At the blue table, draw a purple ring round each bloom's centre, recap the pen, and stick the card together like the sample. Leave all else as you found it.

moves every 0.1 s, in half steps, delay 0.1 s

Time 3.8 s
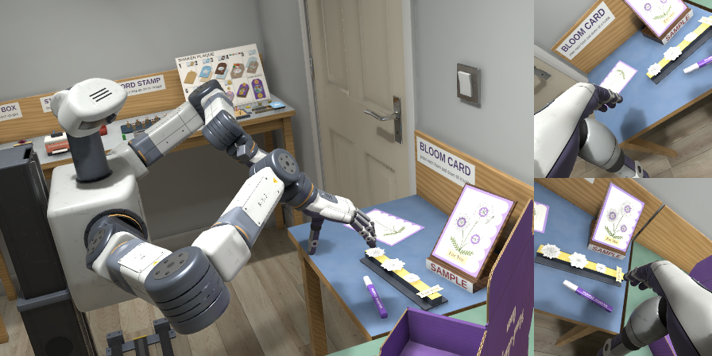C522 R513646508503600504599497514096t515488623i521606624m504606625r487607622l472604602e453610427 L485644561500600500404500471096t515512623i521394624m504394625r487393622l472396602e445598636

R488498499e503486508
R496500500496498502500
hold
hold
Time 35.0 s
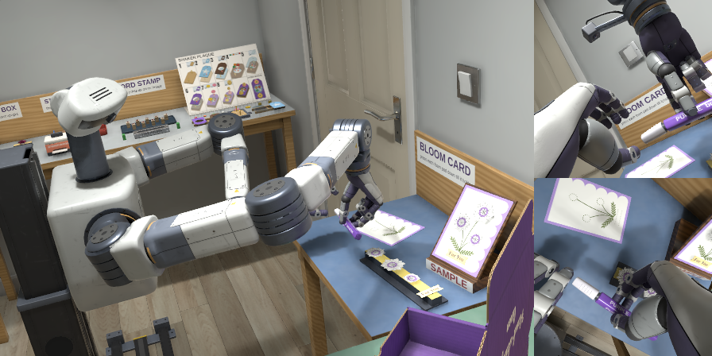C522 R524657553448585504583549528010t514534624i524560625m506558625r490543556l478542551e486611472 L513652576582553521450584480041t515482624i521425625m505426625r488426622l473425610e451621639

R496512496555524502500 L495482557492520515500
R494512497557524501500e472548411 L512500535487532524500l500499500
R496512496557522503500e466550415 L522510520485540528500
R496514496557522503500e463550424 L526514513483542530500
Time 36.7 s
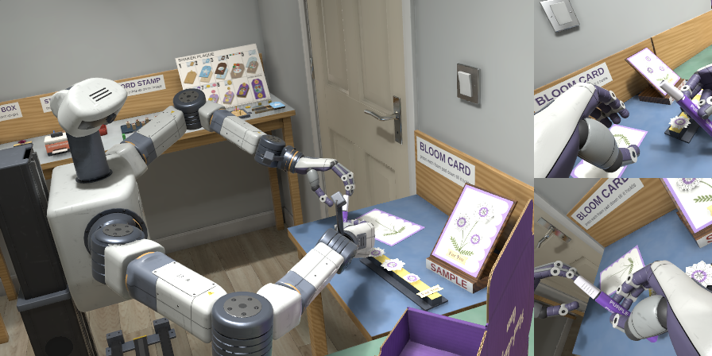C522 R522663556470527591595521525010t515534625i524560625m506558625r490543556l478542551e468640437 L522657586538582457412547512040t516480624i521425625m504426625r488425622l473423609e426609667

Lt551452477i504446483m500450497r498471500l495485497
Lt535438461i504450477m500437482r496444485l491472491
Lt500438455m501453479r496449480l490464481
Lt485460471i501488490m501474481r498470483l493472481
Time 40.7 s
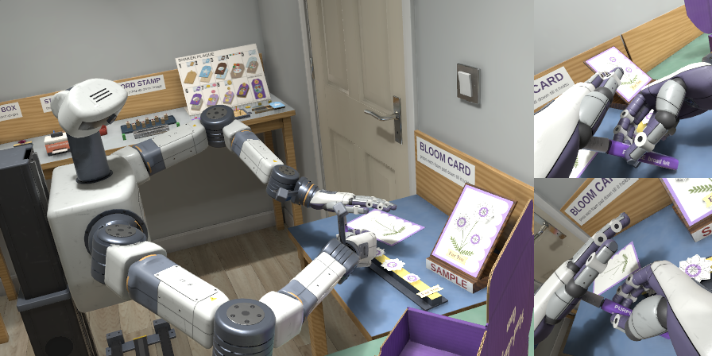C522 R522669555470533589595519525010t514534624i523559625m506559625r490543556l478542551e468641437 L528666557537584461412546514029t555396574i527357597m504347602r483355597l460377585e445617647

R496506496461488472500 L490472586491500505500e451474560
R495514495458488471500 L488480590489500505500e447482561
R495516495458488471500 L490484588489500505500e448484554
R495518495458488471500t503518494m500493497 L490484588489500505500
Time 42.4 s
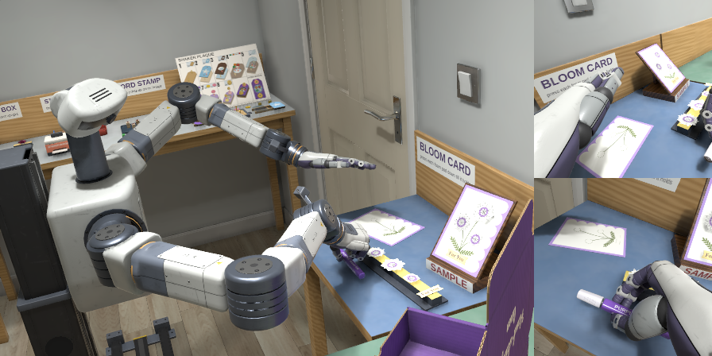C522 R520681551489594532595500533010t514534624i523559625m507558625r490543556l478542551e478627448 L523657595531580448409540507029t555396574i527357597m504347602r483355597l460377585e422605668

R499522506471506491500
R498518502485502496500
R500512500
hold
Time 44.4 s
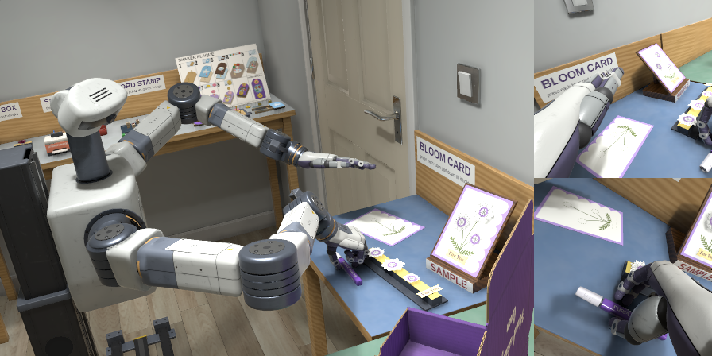C522 R520685551495598517596500530025t514527625i524566625m506567625r490540565l478540558e481625454 L523657595531580448409540507029t555396574i527357597m504347602r483355597l460377585e422605668

R501498492473502493500l501500501
R503500492473502491500e514476533
R501500494483500494500l500499501
hold
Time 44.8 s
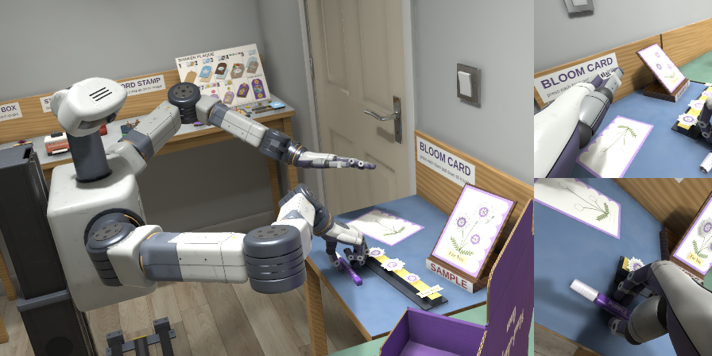C522 R520684549500600500596500529025t514527625i524566625m506567625r490540566l479539559e484621460 L523657595531580448409540507029t555396574i527357597m504347602r483355597l460377585e422604668

R500502498
hold
hold
hold
hold
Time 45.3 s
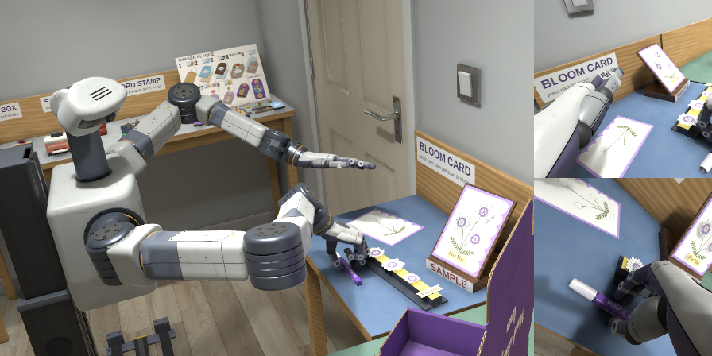C522 R520684549500600500596500529025t514527625i524566625m506567625r490540566l478539560e484621460 L523657595531580448409540507029t555396574i527357597m504347602r483355597l460377585e422605668

R498502502
hold
hold
hold
R502504498500502500500t501506500i500496500m500495500
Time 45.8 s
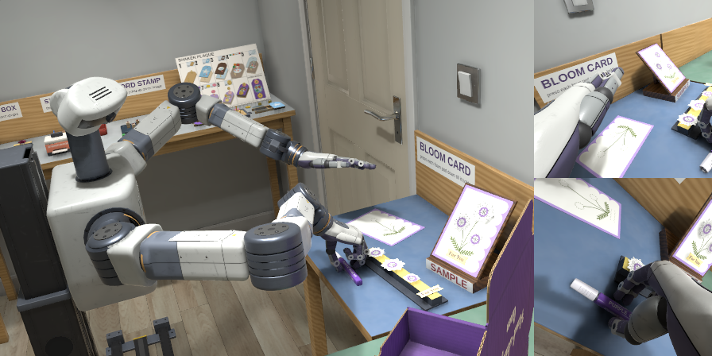C522 R520685549500600500596500529025t514527625i524566625m506567625r490540566l478539560e484621460 L523657595531580448409540507029t555396574i527357597m504347602r483355597l460377585e422605668

R502506498
R502504500500502500500t500506500i500496500m500495500
Rt500506500i500496500m500494500
Rt500506499i500496500
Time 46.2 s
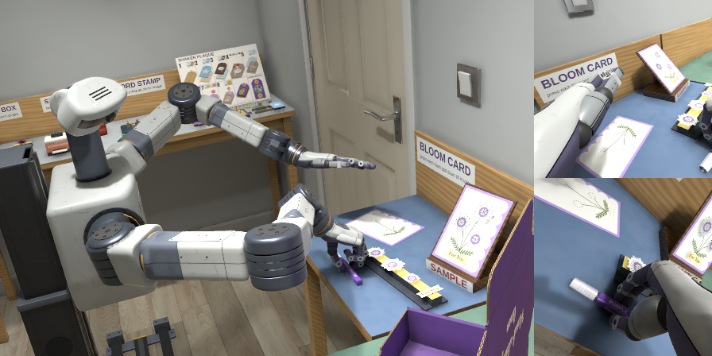C522 R520685549500600500596500527013t515533625i524561625m506561626r490540566l478539560e484622460 L523657595531580448409540507029t555396574i527357597m504347602r483355597l460377585e422605668

Rt500501499i500495500m500499499
Rt500506498i500499499m500497498
Rt501513496i499497498m500494497r500500498l501501498
Rt502519494i499494498m500491497r500500497
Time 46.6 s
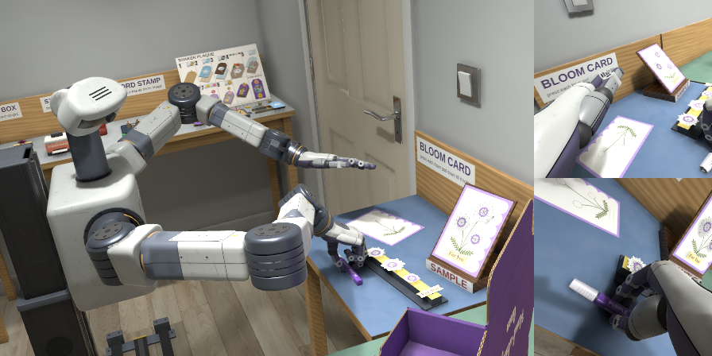C522 R520685549500600500596500527011t515534625i524560625m506560625r490540566l478539559e484622460 L523657595531580448409540507029t555396574i527357597m504347602r483355597l460377585e422605668

Rt502520493i498492497m499490496r500500497l501501497
R500498500t502519494r500500497
R500494500r500500497l500500498
R500480500r500500497l500500498 L500498496502500500500
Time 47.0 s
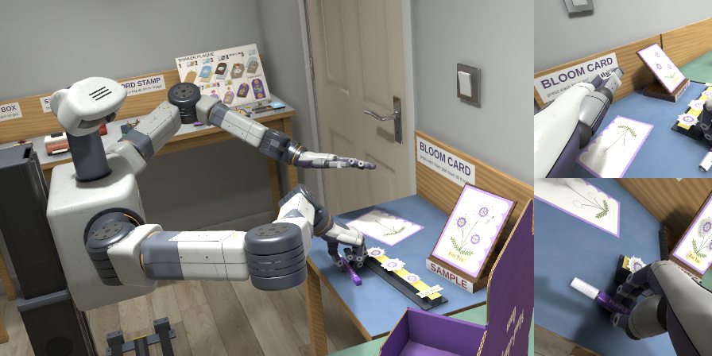C522 R520685549500600500596500527010t515535625i523560625m506559626r490540562l479540556e484622460 L523657595531580448409540507029t555396574i527357597m504347602r483355597l460377585e422605668

R500466500 L497498490506500497500
R500450500508500503500r500501497l500501498 L496498484507500495500
R500442498519502508500 L494500483507500495500
R502454498534502512500t501518494r500501497l500501498e474498451 L496498482507500495500
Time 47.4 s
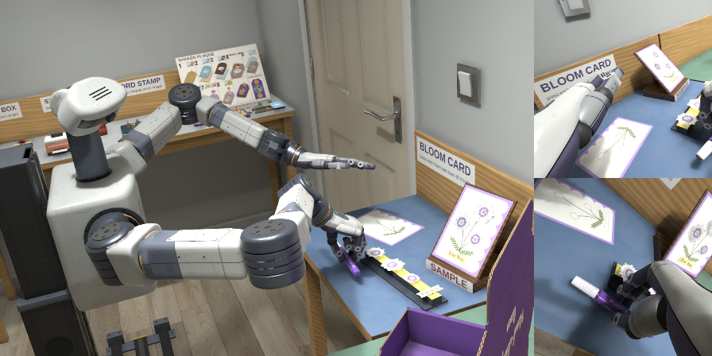C522 R520675549498600507596501527010t515535625i523560625m506559626r490541559l478541553e482619457 L522657593533581451410542509029t555396574i527357597m504347602r483355597l460377585e423606668

R502474498546502517500 L496498482509500495500
R504484498555502520500 L496498480509500495500
R504486498555504520500r500501499l500501498 L496496480509500495500
R504488500555504520500 L496498482509500495500
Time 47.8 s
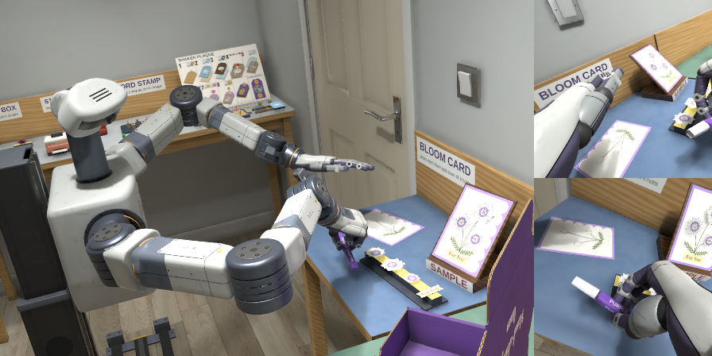C522 R520670550486590541597503526010t515535625i523560625m506559626r490542557l478542552e475625445 L522657589536583457411545512029t555396574i527357597m504347602r483355597l460377585e424607667

R502490502555502520500 L496498482507500495500
R502492500554502518500 L496500482507500495500
R502492500555504520500 L496498480509500495500
R500492500553502520500e477528476 L496498480509500495500
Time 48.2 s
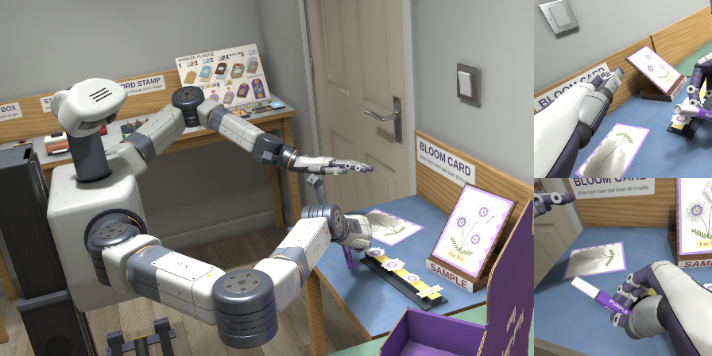C522 R520667552476565572596507526010t515535625i523560625m506559626r490542556l478542550e469632437 L521656586539584462413547514029t555396574i527357597m504347602r483355597l460377585e426607666

R500490502553502520500 L496498480509500495500
R502492504554504518500 L496498482509500495500
R502494504552504518500 L496500482507500495500
R502496502542504515500 L496498486505500495500
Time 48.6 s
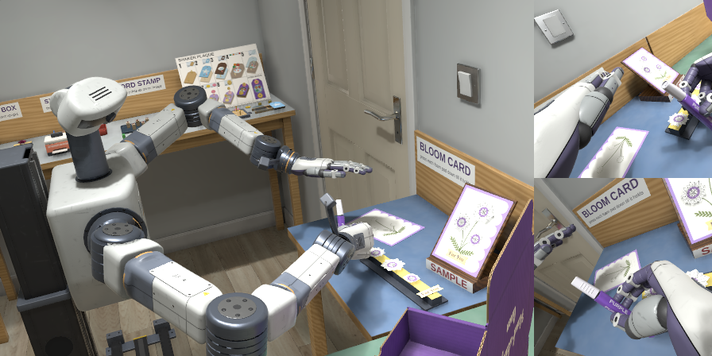C522 R521664553471529591596510527010t515535625i523560625m506559626r490542556l478542550e465643434 L520656582543585468415549518029t555396574i527357597m504347602r483355597l460377585e428607664

R500496502532502512500 L497500490506500497500
R498496504517500506500
L500500498
L500500500
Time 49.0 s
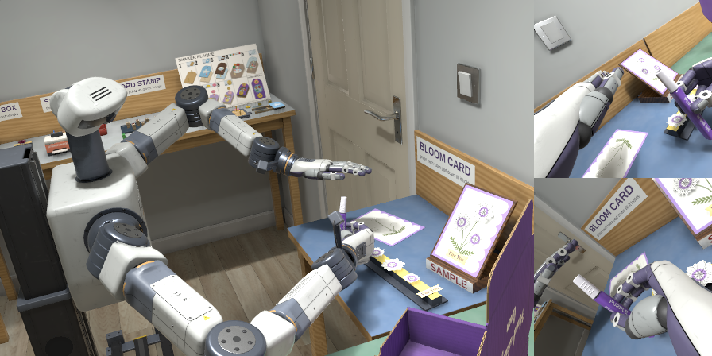C522 R521663554471514595595511528010t515535625i523560625m506559626r490542556l478542550e463652435 L520656581544585470415550519029t555396574i527357597m504347602r483355597l460377585e429607664

hold
R500502500 L502500496
R502510500 L513504476500500504500
R504520500t500518494r499501499 L524508451501500508500
R502526500 L531510422501500508500e555486433
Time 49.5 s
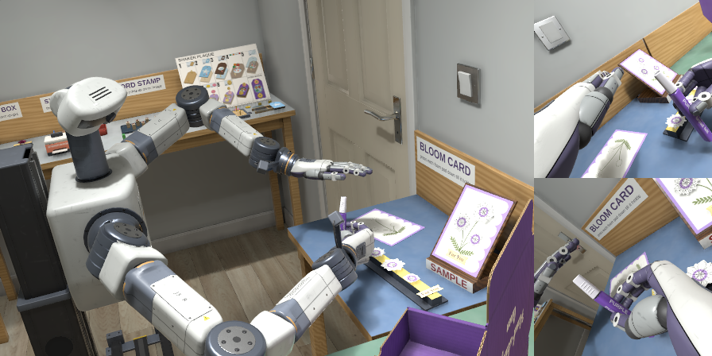C522 R521664554471514595595511528010t515535625i523560625m506559626r490542556l478542550e463654435 L521656578542586470415548519029t555396574i527357597m504347602r483355597l460377585e433605659

R502526500 L531510406e560496425
R500522500 L525514404e558510425
R500516500 L520520413e551522434
R500512500 L513528438e537528453
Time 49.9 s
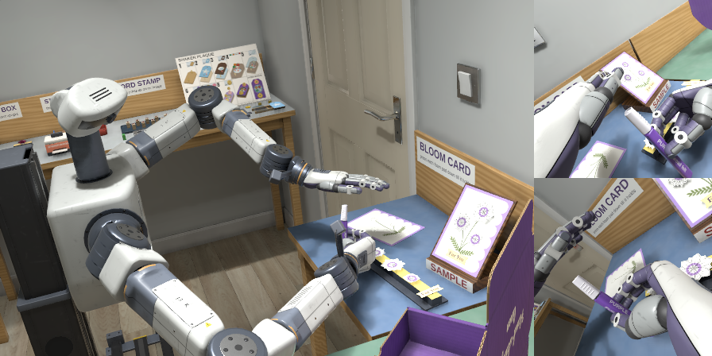C522 R521669554471514595595511528010t514535625i523560625m506559626r490543556l478542550e462657436 L527659559539587470413546519029t555396574i527357597m504347602r483355597l460377585e445606643

R500506500 L506536463e525532473
L500538482e515530488
L497536492
L495530495502500498500
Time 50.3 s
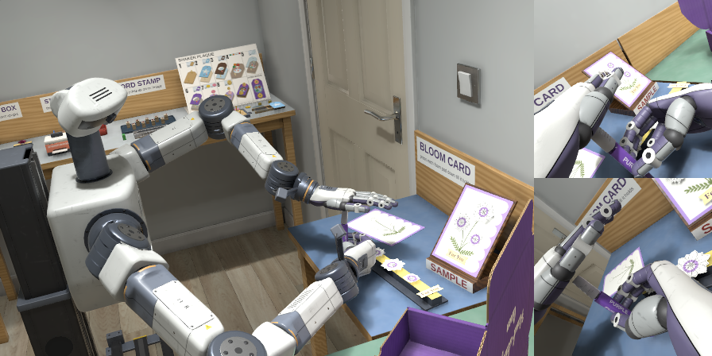C522 R521671554471514595595511528010t514535625i523560625m506559626r490543556l478542550e462658436 L528667551540587470413546519029t555396574i527357597m504347602r483355597l460377585e449613639

R498500496 L495522493504500496500
R495500493 L493516491509500493500
R495498491 L491516489513500492500
R497500490 L493518489513500492500
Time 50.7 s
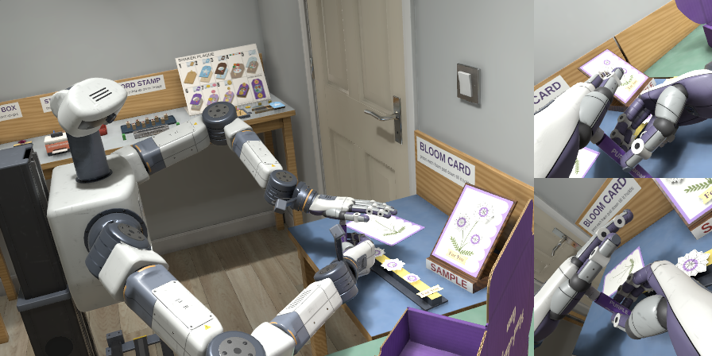C522 R520670553471514595595511528010t513535625i523559625m506560626r490543556l478542550e461658435 L527670550543587474415549521029t555396574i527357597m504347602r483355597l460377585e450614638

R499500492 L495526491511502493500
Rt503518493i500494498m500489495 L495534495
R502500500 L498540498502500500500
R504500504 L500540500
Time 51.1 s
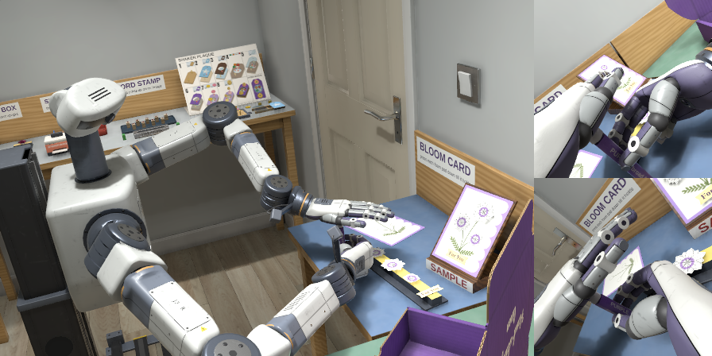C522 R519670552471514595595511528010t512534625i523559624m506560626r490543556l478542550e460658434 L526671548547586480417550525029t555396574i527357597m504347602r483355597l460377585e451615636

R506500503e504496502 L502542500
Rt505519494i499495499e504494502
hold
hold
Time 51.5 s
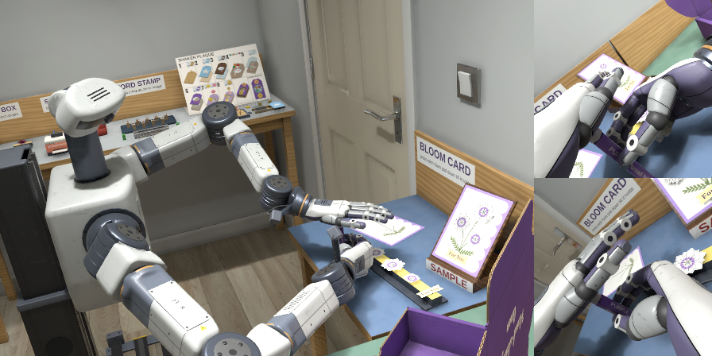C522 R519670552471514595595510528010t512534624i524558625m507560626r490543556l478542550e461657435 L526671548546587481417549525029t555396574i527357597m504347602r483355597l460377585e451614635

hold
R504500500 L502524500e502518502
L504508502496500498500e498504504
R506500501 L507496505492500501500e497508510
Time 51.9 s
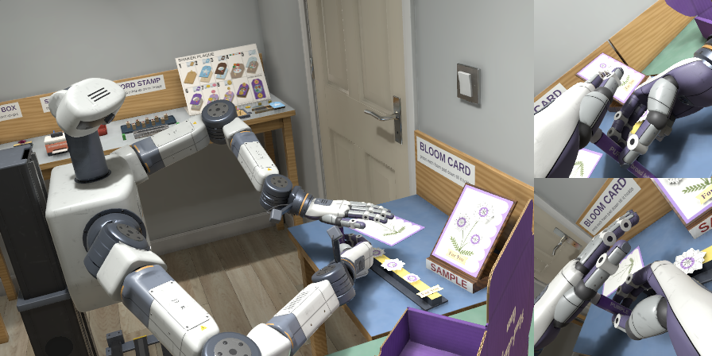C522 R519671552471514595595511528010t513534625i524558625m507560626r490543556l478542550e461657434 L526671549545587481416548525029t555396574i527357597m504347602r483355597l460377585e451612635

R507500505t506519494 L507486511488500503500e492506521
R505498507 L507466521484500504500e485492528
R503496508 L506450536484498504500e476474535
R503490506t502518494i498492497 L499448557489500505500
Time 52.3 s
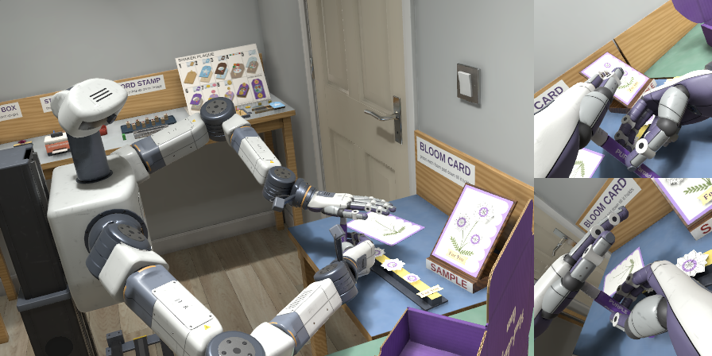C522 R521670553471514595595511528010t517535625i524561626m507559626r490543556l478542550e462657435 L527665553542587473414548521029t555396574i527357597m504347602r483355597l460377585e448610640

R502486504 L490458574493500505500
R504476498492500497500 L485472576
R505474487483500496500 L484484568
R507482471469500492500 L479490575e452482552
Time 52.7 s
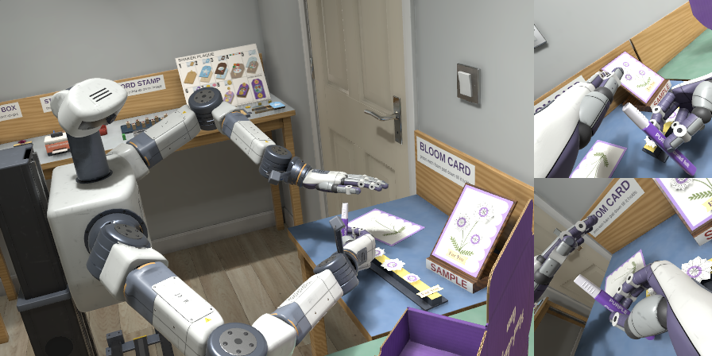C522 R522665553471520594596511527010t516535625i523560625m507559626r490543556l478542550e463650434 L525658567540587470414546519029t555396574i527357597m504347602r483355597l460377585e439606652

R510498461456502489500 L474488588
R511502456450502486500e496434486 L471486596
R513504456448502486500t500518494i499491497e497454492 L467486598
R513508458448502486500 L456484590504498502500
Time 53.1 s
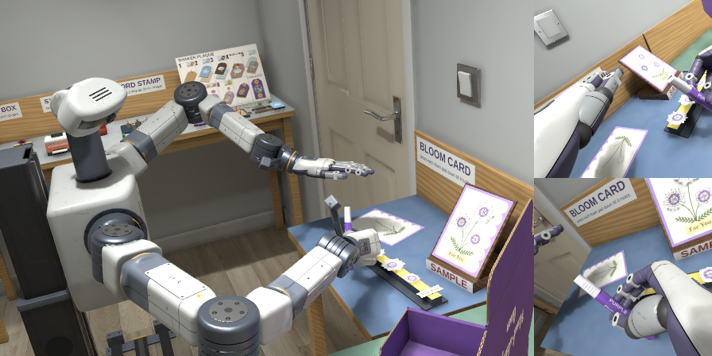C522 R524667543475552582597511523010t516535625i523560625m507559626r490543556l478542550e463635431 L519655587540587470414547519029t555396574i527357597m504347602r483355597l460377585e425603665

R513506458448502484500 L443484581506496503500
R511506458448502484500 L436482576509494505500
R512506460448502486500 L434482576509494505500
R512508462448500486500 L434482576509494505500e408492537
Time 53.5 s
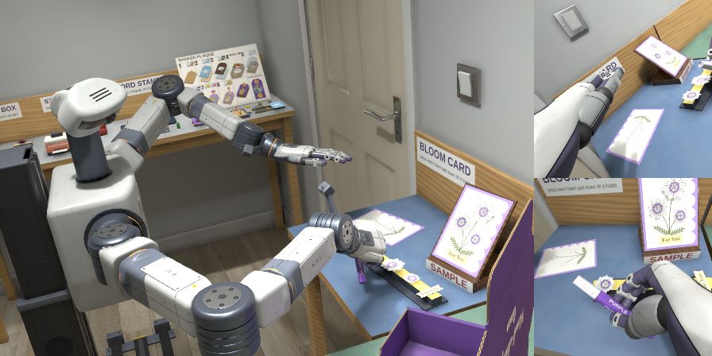C522 R527669533484581557598507517010t516535625i524560625m507559626r490543556l478542550e464630432 L506651604539589476412544518029t555396574i527357597m504347602r483355597l460377585e407597674

R510510463448500486500 L434482574507494505500e406518541
R510510463448502486500 L434482576507494505500e404538541
R510512465450502486500 L436482574509496505500e406552539
R512516462450502488500 L436482574509496505500e407558533
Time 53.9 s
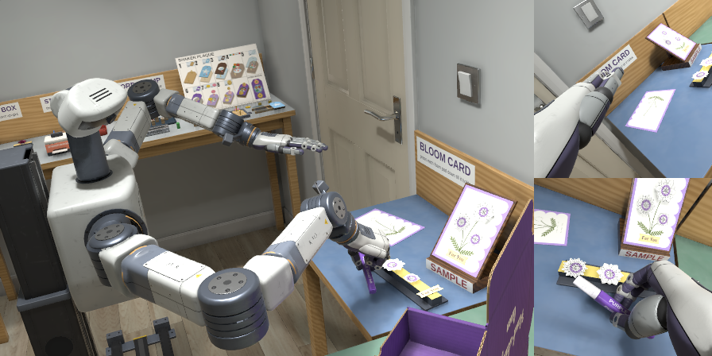C522 R529672524494597523599503514010t516535625i524560625m507559626r490543556l478542550e468626436 L492647620538591482410540516029t555396574i527357597m504347602r483355597l460377585e386604683

R510524465452502487500 L434484574509494505500e410564525
R505534477467500492500 L434484574508494503500
R503544490483500496500 L434484574508496503500
R502544496e505506505 L436480576509496505500
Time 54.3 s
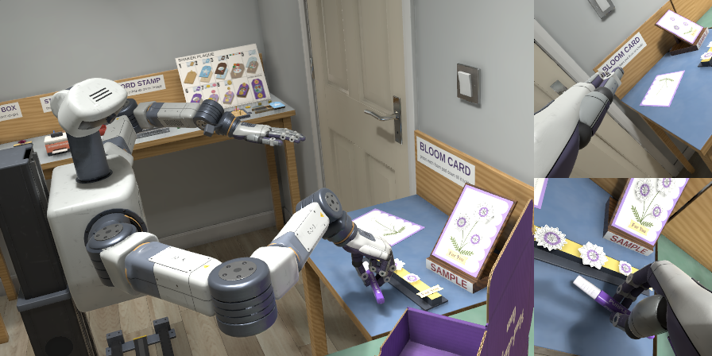C522 R531679518500600499599500513010t516535625i524560625m507559626r490543556l478542550e471626439 L478644636536592489409538515029t555396574i527357597m504347602r483355597l460377585e367618687

R500536500 L438482572509494505500
R500522502 L448486558506496503500
R500514500 L463490543504498504500
R500508500t499518494m499491496 L481494524
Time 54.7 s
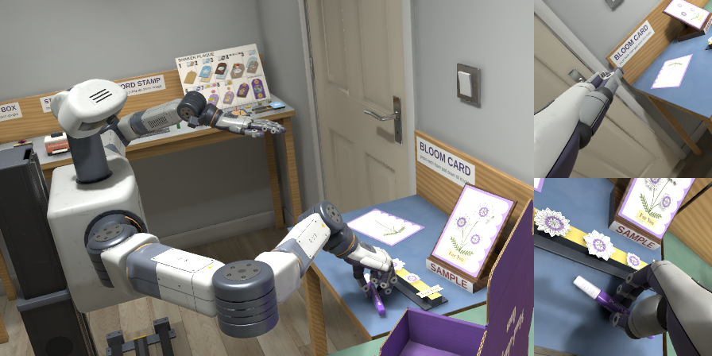C522 R531684518500600498599500513010t516535625i524560625m507559626r490543556l478542550e471627440 L467641649534594494407535514029t555396574i527357597m504347602r483355597l460377585e355629686

hold
hold
hold
hold
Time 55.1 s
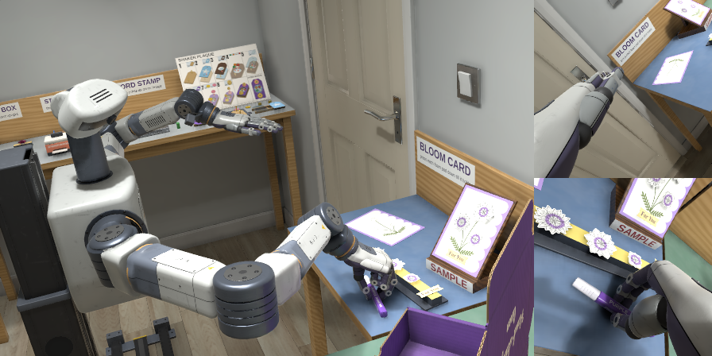C522 R531685518500600498599500513010t514534625i523560625m506559626r490543556l478542550e471627440 L466641650534594495407534514029t555396574i527357597m504347602r483355597l460377585e355629686

hold
R500502498t500509497i500496499m500495498
Rt501500500i500500501m500499500
Rt500498500i500502500m500502500
R500498500t500496500i500504500m500504500
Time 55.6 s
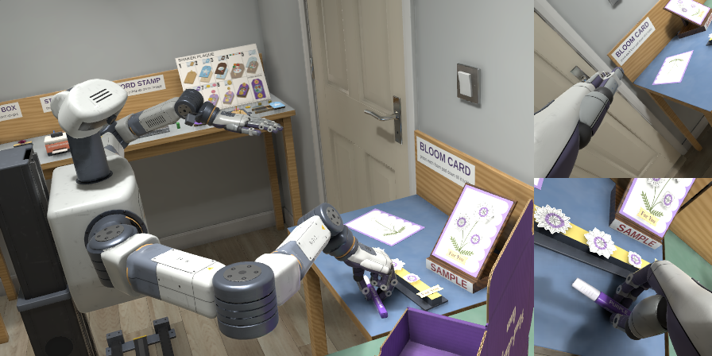C522 R531685518500600498599500513013t515532625i524561626m506560626r490543556l478542550e471627439 L466641650534594495407534514029t555396574i527357597m504347602r483355597l460377585e355629686

R500492500t500493499i500508499m500507499r500499502l500499501
R500484502i500506500r501496503l501498505
R500468500t500497500i500502500m500503500r500499505l500498504
R500456500r500499504l501498506
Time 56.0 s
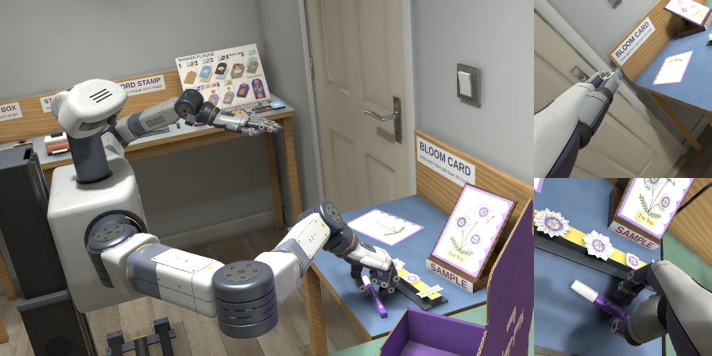C522 R531682518500600498599500513026t515526624i524567625m507567625r490540559l478540554e471626439 L466641650534594495407534514029t555396574i527357597m504347602r483355597l460377585e355629686

R500446500t500501500r500501505
R500446500l501499504
R500466500r500500503
R500486500r500500502
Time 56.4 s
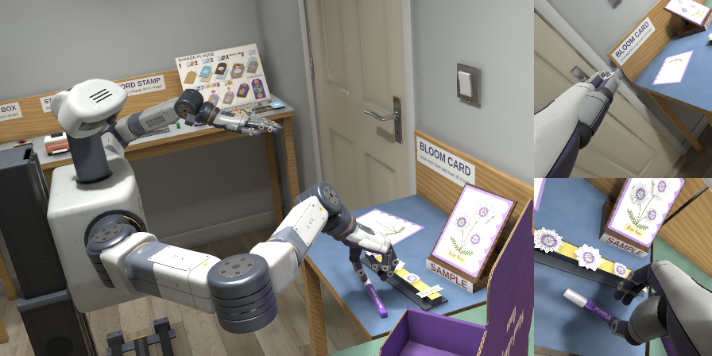C522 R531671518500600498599500513024t515527624i524566625m507567626r490541564l479539559e471623439 L466641650534594495407534514029t555396574i527357597m504347602r483355597l460377585e355629686

hold
Rr500499501
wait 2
Rt500499501i500502501m500499499
Rt500491502i499512503m499492494
Rt500477502i497525502m499479476
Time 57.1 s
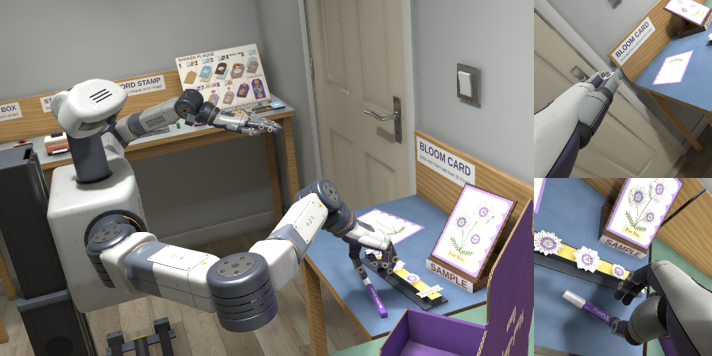C522 R531671518500600498599500513026t515526625i524568626m506566625r490540566l479539559e471623439 L466641650534594495407534514029t555396574i527357597m504347602r483355597l460377585e355629686

Rt500468499i495532498m499478461
Rt501471496i493526495m501488461
Ri494514496m501498478
Rt500492498m501499491
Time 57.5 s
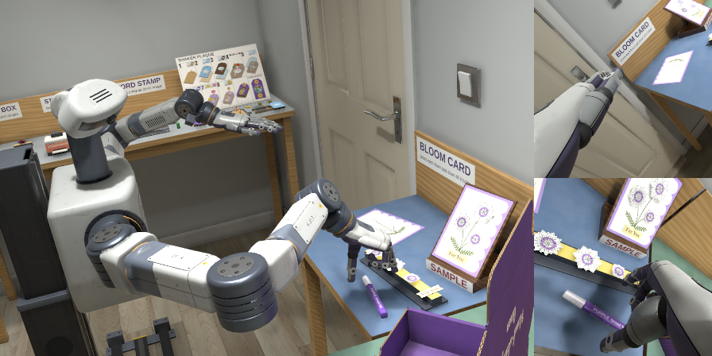C522 R531671518500600498599500513065t515493624i517603625m506543581r490540566l479539559e471623439 L466641650534594495407534514029t555396574i527357597m504347602r483355597l460377585e355629686

Rm500500495
hold
Rm500501498
R502500500t500504501i500492502
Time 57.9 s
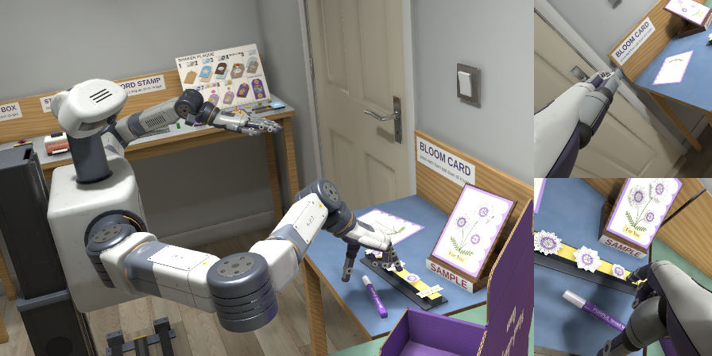C522 R531671518500600498599500513072t515488623i515606624m506543574r490540566l479539559e471623439 L466641650534594495407534514029t555396574i527357597m504347602r483355597l460377585e355629686

R508500497500512500500t500511501i500482498
R517500494500526500500t500513501i500484497e514488518
R527502489500542498500t500512498i500487489
R533502486500550498500t500510493i501488485
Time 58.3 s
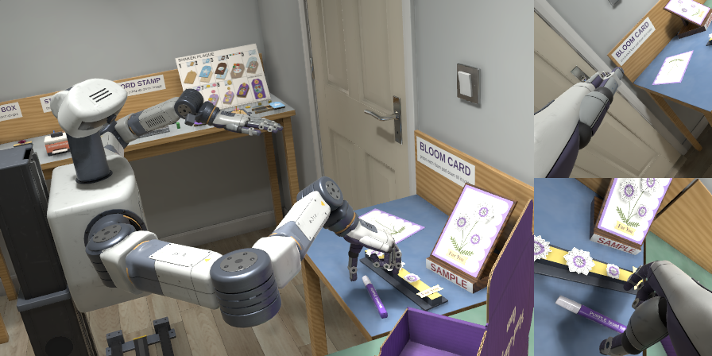C522 R534671516500600498600500496048t515502624i515585620m506543574r490540566l479539559e473622442 L466640650534594495407534514029t555396574i527357597m504347602r483355597l460377585e355629686

R534502484500556498500t500512486i501489488
R536500484500556498500t501510485i501490494 L500500500
R535502486500556498500t501511489i501491498
R535500486500556500500t502511495i501494500e528494547
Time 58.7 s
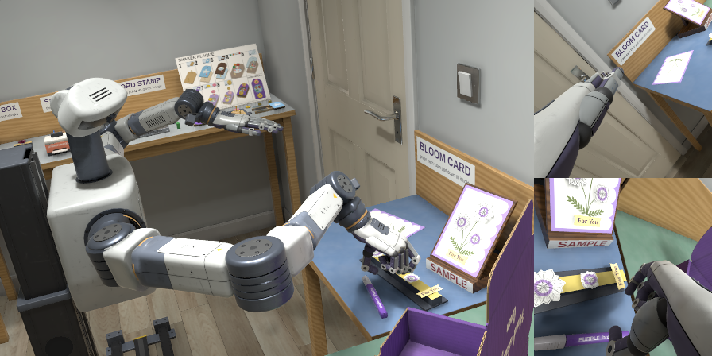C522 R542672513501600499590499456026t516516608i517571608m506543574r490540566l479539559e479622451 L466641650534594495407534514029t555396574i527357597m504347602r483355597l460377585e354629685

R536500484500556500500t501510498e526494547
R536500484500556498500t500499499i501497499m500500499e526498551
R534502484500556498500t499497500i500499500m499500500e524500552
R535504486500554498500t500499500m499500500
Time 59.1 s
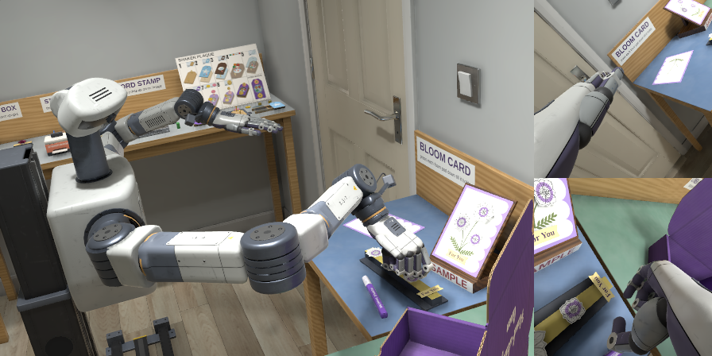C522 R549672509501600499565499424019t517521606i518567607m506543574r490540566l479539559e484621461 L466641650534594495407534514029t555396574i527357597m504347602r483355597l460377585e354629685

R531516486500548500500t500502500m500500501
R523530489500538500500t501505500m501500500
R513532492498522498500t500501500i500499499
R506528497t500503499i500496498m500500497r500501498l500501498
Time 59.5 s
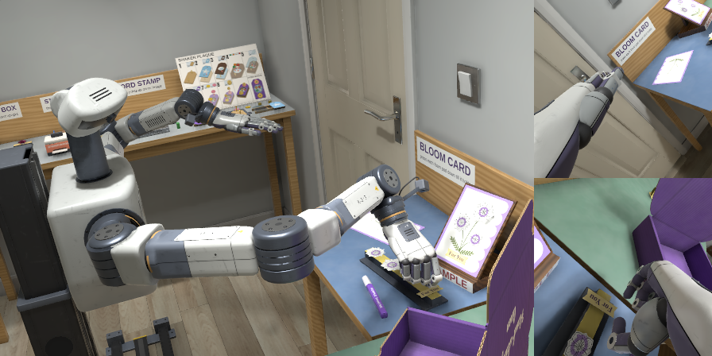C522 R554677507500600498541498409016t517524606i517567608m506543574r490540566l479539559e488624469 L466641650534594495407534514029t555396574i527357597m504347602r483355597l460377585e354629685

R500516500500500500500t500500499i500499500m499500500r500501500l500501500
Rt501502500i500502501m500500501r500500501l500500501
R500500500t500501501
hold
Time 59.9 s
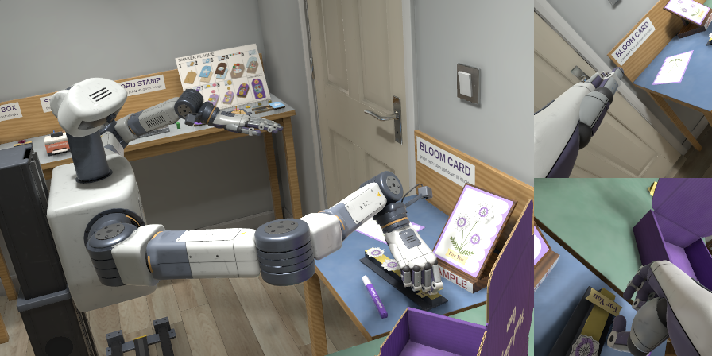C522 R554679507500600498541498409014t517526606i517568608m506543574r490540566l478539560e488625469 L466641650534594495407534514029t555396574i527357597m504347602r483355597l460377585e354629685

R500502500
R502508500
R504518500
R504520500
R502518500
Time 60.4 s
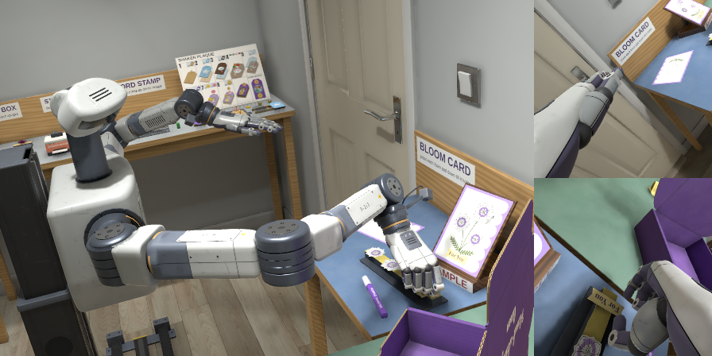C522 R555681507500600498541498409014t517526607i517568608m506543574r490540566l478539560e488627470 L466641650534594495407534514029t555396574i527357597m504347602r483355597l460377585e354629685

R500510500
hold
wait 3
R500500498
R502500498
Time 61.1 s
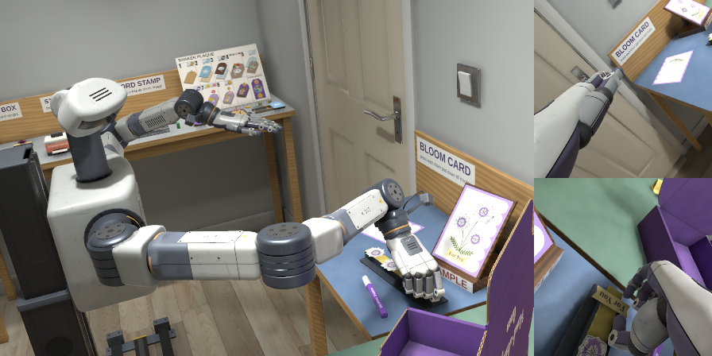C522 R555683507500600498541498409014t517526607i517568608m506543574r490540566l478539560e488627470 L466641650534594495407534514029t555396574i527357597m504347602r483355597l460377585e354629685

hold
R500500500
hold
hold
Rt500505500i500495500
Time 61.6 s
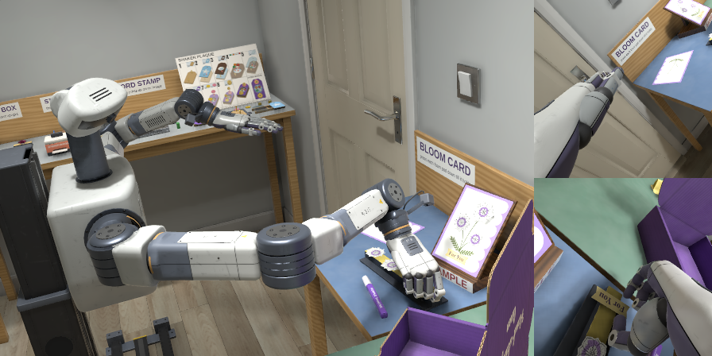C522 R555683507501600498541498409014t517526607i517568608m506543574r490540566l478539560e488627470 L466641650534594495407534514029t555396574i527357597m504347602r483355597l460377585e354629685

R500502500
Ri501495500
Ri501495500
Ri501495500
